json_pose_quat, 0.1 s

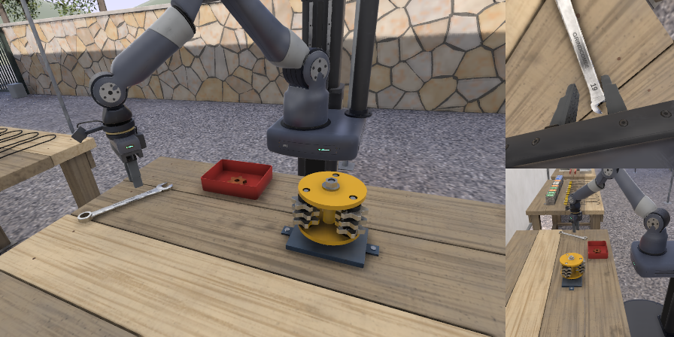R 508 -319 878, -1 -1 -100, -49 -87 1, 34. Base. Camera 947 231 1210, -80 -39 -46, -41 91 -7
{"arm": {"position": [0.508, -0.319, 0.878], "rotation": [0.004, 0.967, -0.254, -0.002], "gripper": 0.034}, "base": [0.000, 0.000, 0.000]}

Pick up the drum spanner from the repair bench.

{"arm": {"position": [0.535, -0.333, 0.857], "rotation": [0.003, 0.970, -0.243, 0.000], "gripper": 0.032}}
